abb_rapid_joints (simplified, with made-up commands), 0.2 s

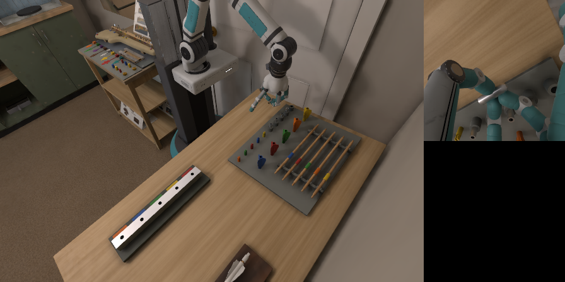R joints -8 17 110 0 59 2, 519 69 66, -10 -1 -100, 99 11 -10, 10, tips 0 -13 133, 101 -33 138, 8 10 133, -8 11 133, -101 -33 138. Torso joints 530. Base. Camera 977 -563 718, -55 34 -76, 63 76 -11
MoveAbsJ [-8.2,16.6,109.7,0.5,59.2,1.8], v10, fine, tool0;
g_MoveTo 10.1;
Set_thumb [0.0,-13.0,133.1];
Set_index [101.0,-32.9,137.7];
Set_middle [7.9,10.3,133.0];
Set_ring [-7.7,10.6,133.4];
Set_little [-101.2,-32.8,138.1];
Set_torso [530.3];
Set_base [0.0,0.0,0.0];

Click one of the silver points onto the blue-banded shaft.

MoveAbsJ [-6.8,13.1,119.4,-0.2,49.0,0.8], v300, fine, tool0;
g_MoveTo 0.0;
Set_thumb [0.0,-10.7,131.6];
Set_index [101.9,-33.5,137.6];
Set_middle [7.6,8.2,132.1];
Set_ring [-7.9,9.4,132.8];
Set_little [-101.3,-32.7,138.1];
Set_base [-0.1,0.1,0.0];
